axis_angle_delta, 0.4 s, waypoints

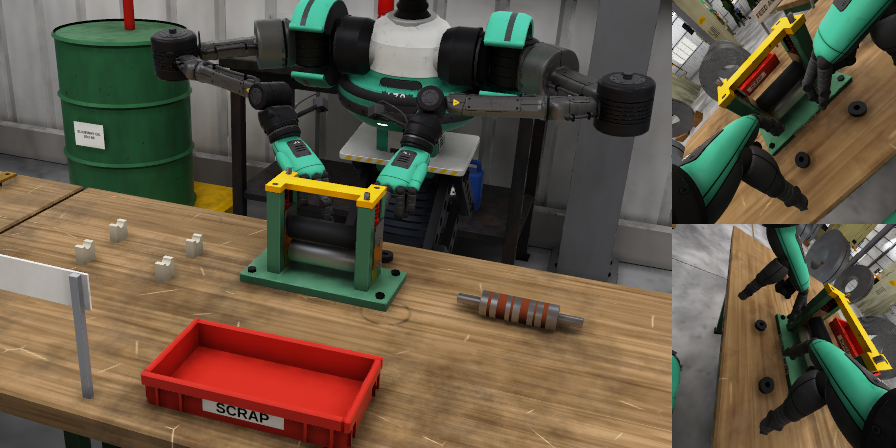R 422 -75 70, 0 1 -100, 55 83 1, 96, tips 15 -12 123, 23 103 125, 6 107 125, -10 41 66, -22 39 59. L 421 79 74, -1 0 -100, -98 21 1, 96, tips 15 12 123, 24 -106 124, 6 -106 125, -10 -40 66, -21 -39 59. Base. Camera 1677 408 637, -87 -30 -40, -34 94 3

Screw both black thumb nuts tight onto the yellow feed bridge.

right position: 0.1 0.1 -0.4; rotation: -0.10 -0.08 -0.99 0.5; gripper: 6.9; thumb: 0.0 2.1 0.1; index: 0.0 -1.2 0.0; middle: 0.0 -1.7 0.0; ring: 0.0 0.0 0.0; little: 0.0 0.0 0.0
left position: 0.2 0.0 -0.5; gripper: 6.7; thumb: 0.0 -2.1 0.1; index: 0.0 2.0 0.1; middle: 0.0 1.7 0.0; ring: 0.0 0.0 0.0; little: 0.0 0.0 0.0
base: 0.0 0.0 0.0
